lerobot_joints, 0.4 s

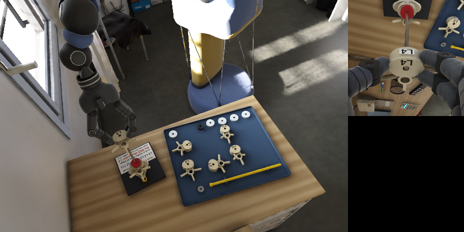R joints 37 133 -56 91 -53 34 7, 306 -1033 326, 36 -13 -93, 36 93 1, 38, tips 0 -33 176, 15 27 178, -15 28 177. Torso joints 504. Base. Camera 742 -1154 935, -46 37 -81, 74 67 -11
{"j1.pos": 37.3, "j2.pos": 133.4, "j3.pos": -56.3, "j4.pos": 90.5, "j5.pos": -52.8, "j6.pos": 33.5, "j7.pos": 6.9, "grip.pos": 25, "thumb_x.pos": 0.0, "thumb_y.pos": -33.3, "thumb_z.pos": 176.3, "index_x.pos": 15.2, "index_y.pos": 27.4, "index_z.pos": 178.4, "middle_x.pos": -15.2, "middle_y.pos": 27.8, "middle_z.pos": 177.5, "t1.pos": 504.4, "forward.pos": 0.0, "left.pos": 0.0, "turn_left.pos": 0.0}

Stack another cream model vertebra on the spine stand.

{"j1.pos": 38.2, "j2.pos": 130.7, "j3.pos": -59.7, "j4.pos": 91.6, "j5.pos": -51.4, "j6.pos": 30.2, "j7.pos": 7.5, "grip.pos": 16, "thumb_x.pos": 0.0, "thumb_y.pos": -19.2, "thumb_z.pos": 173.3, "index_x.pos": 15.2, "index_y.pos": 16.5, "index_z.pos": 175.4, "middle_x.pos": -15.2, "middle_y.pos": 17.8, "middle_z.pos": 175.4, "t1.pos": 504.3, "forward.pos": 0.1, "left.pos": 0.0, "turn_left.pos": 0.0}
